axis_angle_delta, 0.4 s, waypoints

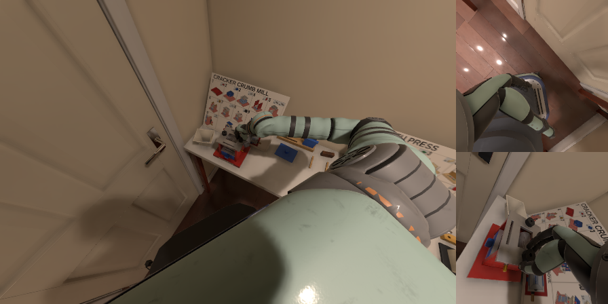R 402 -295 996, -1 -1 -100, 99 12 -1, 29, tips 13 18 104, 19 59 106, 4 61 105. L 160 204 618, 53 -68 -51, 27 -43 86, 81, tips 13 10 103, 18 -89 104, 3 -90 105. Base. Head -29 57. Camera 51 -35 1563, 47 -26 -84, -48 -88 0

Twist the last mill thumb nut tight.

right position: -0.1 -0.1 0.1; rotation: 0.01 0.00 1.00 42.5; gripper: 3.0; thumb: 0.0 0.0 0.0; index: -0.1 0.0 0.0; middle: 0.0 0.0 0.0
left position: 0.0 0.0 0.0; thumb: 0.0 0.0 0.0
base: 0.0 0.0 0.0
